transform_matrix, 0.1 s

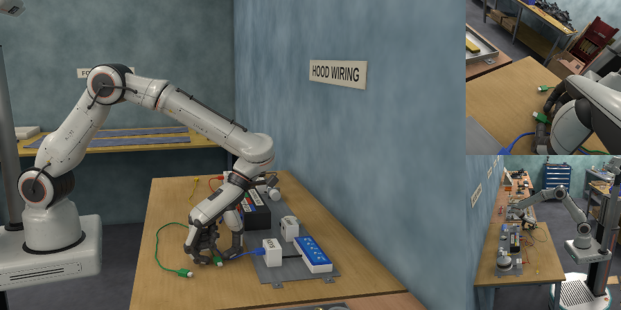R 464 -330 -5, 0 -13 -99, -100 -5 0, 15, tips 25 41 154, 24 93 156, 9 62 106, -14 57 94, -30 55 84. Base. Camera 251 -1172 483, 29 93 -24, 95 -30 -2
matrix: 0.052 -0.999 0.004 0.464 -0.990 -0.053 -0.132 -0.330 0.132 0.003 -0.991 -0.005; gripper: 0.015; thumb: 0.025 0.041 0.154; index: 0.024 0.093 0.156; middle: 0.009 0.062 0.106; ring: -0.014 0.057 0.094; little: -0.030 0.055 0.084
base: 0.000 0.000 0.000

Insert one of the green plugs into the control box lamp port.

matrix: 0.053 -0.999 -0.001 0.463 -0.990 -0.053 -0.131 -0.330 0.131 0.008 -0.991 -0.008; gripper: 0.014; thumb: 0.024 0.043 0.154; index: 0.025 0.090 0.156; ring: -0.014 0.058 0.094
